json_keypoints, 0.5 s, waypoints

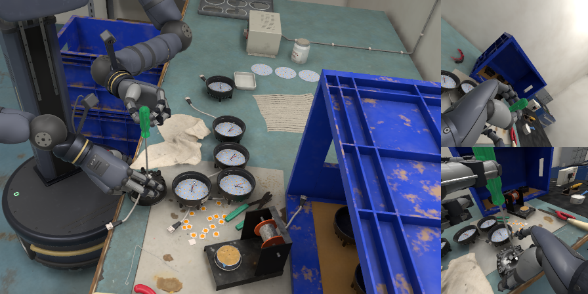R 578 -29 65, -1 71 -71, 100 1 0, 96, tips 15 -12 123, 24 106 124, 6 106 125, -10 40 66, -21 39 60. L 587 -21 231, 79 -61 -1, -61 -79 -3, 13, tips 16 -34 123, 23 -63 125, 6 -62 124, -10 -43 55, -22 -42 51. Camera 1139 -360 743, -52 53 -67, 65 75 9
{"right": {"points": [579.1, -114.2, 149.6, 520.3, -29.9, 64.8, 636.3, -29.0, 64.6], "thumb": [15.2, -11.8, 122.9], "index": [23.7, 105.9, 124.2], "middle": [6.2, 106.3, 125.2], "ring": [-9.6, 39.9, 66.3], "little": [-21.1, 38.8, 59.8]}, "left": {"points": [492.2, 52.5, 231.9, 576.9, -34.2, 230.7, 597.4, -7.8, 231.7], "thumb": [15.9, -34.1, 123.2], "index": [23.4, -62.7, 124.6], "middle": [5.6, -62.3, 124.1], "ring": [-10.0, -43.2, 55.4], "little": [-21.8, -41.6, 50.7]}}

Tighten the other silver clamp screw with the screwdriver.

{"right": {"points": [579.3, -107.5, 117.2, 520.6, -23.2, 32.3, 636.6, -22.4, 32.1], "thumb": [15.3, -11.6, 123.1], "index": [23.6, 106.0, 124.5], "middle": [6.2, 106.5, 125.2], "ring": [-9.6, 39.8, 66.3], "little": [-20.6, 38.9, 59.2]}, "left": {"points": [492.2, 52.0, 230.0, 580.8, -29.5, 228.7, 593.1, -13.7, 229.2], "thumb": [18.6, -61.9, 110.6], "index": [21.4, -49.9, 119.9], "middle": [5.2, -48.8, 118.0], "ring": [-10.1, -43.5, 55.2], "little": [-21.2, -40.8, 51.3]}}
